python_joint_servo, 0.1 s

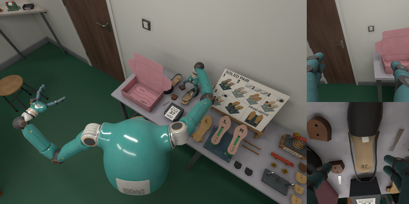R joints 80 59 -52 54 -88 103 -39, 553 -370 93, -23 18 -96, -63 -77 0, 102, tips 0 -60 145, 12 59 147, -12 59 146. L joints -6 47 88 115 -62 80 -129, 271 535 396, 93 -37 -7, -38 -90 -22, 126, tips 0 75 145, 12 -74 147, -12 -74 147. Torso joints 449. Base. Camera -302 -128 1213, 54 4 -84, 5 -100 -2
right.servo_j([1.396, 1.036, -0.903, 0.939, -1.530, 1.794, -0.684])
right.gripper.move(0.102)
right.move_thumb(0.000, -0.060, 0.145)
right.move_index(0.012, 0.059, 0.147)
right.move_middle(-0.012, 0.059, 0.146)
left.servo_j([-0.110, 0.819, 1.544, 2.000, -1.086, 1.403, -2.254])
left.gripper.move(0.126)
left.move_thumb(0.000, 0.075, 0.145)
left.move_index(0.012, -0.074, 0.147)
left.move_middle(-0.012, -0.074, 0.147)
torso.move(0.449)
base.move(0.000, 0.000, 0.000)

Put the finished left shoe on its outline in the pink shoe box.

right.servo_j([1.355, 1.013, -0.910, 0.915, -1.540, 1.739, -0.705])
right.gripper.move(0.103)
right.move_thumb(0.000, -0.061, 0.145)
right.move_index(0.012, 0.059, 0.146)
left.servo_j([-0.110, 0.818, 1.545, 1.999, -1.086, 1.404, -2.255])
